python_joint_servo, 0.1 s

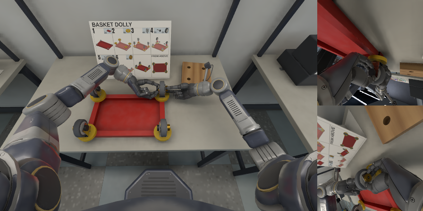R joints 50 40 -71 81 87 -60 80, 533 -48 86, -2 100 0, 52 1 -86, 27, tips 14 25 124, 23 68 125, 6 66 125, -10 40 58, -22 40 53. L joints 27 64 -80 48 124 -85 122, 534 14 86, 2 -100 -1, 57 1 82, 19, tips 14 -30 124, 24 -63 125, 7 -63 125, -10 -43 56, -22 -41 51. Torso joints 551. Base. Head 0 57. Camera 104 -1 598, 54 0 -84, 0 -100 0
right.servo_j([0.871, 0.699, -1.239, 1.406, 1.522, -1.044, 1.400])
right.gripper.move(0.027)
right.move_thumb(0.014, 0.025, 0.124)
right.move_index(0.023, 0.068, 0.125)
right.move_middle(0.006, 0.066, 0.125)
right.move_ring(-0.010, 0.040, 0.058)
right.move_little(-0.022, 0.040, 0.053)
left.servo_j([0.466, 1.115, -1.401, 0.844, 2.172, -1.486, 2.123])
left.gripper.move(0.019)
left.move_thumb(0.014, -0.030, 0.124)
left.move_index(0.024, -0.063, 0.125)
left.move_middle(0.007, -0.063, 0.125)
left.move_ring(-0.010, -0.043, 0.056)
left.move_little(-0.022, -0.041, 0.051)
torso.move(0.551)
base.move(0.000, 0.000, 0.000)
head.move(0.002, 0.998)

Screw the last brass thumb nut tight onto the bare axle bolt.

right.servo_j([0.950, 0.573, -1.252, 1.454, 1.498, -0.903, 1.087])
right.gripper.move(0.019)
right.move_thumb(0.015, 0.030, 0.124)
right.move_index(0.023, 0.064, 0.125)
right.move_middle(0.007, 0.064, 0.125)
right.move_ring(-0.010, 0.040, 0.066)
right.move_little(-0.021, 0.039, 0.060)
left.servo_j([0.347, 1.127, -1.369, 0.618, 2.270, -1.666, 2.214])
left.gripper.move(0.004)
left.move_thumb(0.016, -0.045, 0.120)
left.move_index(0.023, -0.056, 0.123)
left.move_middle(0.006, -0.057, 0.122)
left.move_little(-0.021, -0.041, 0.051)
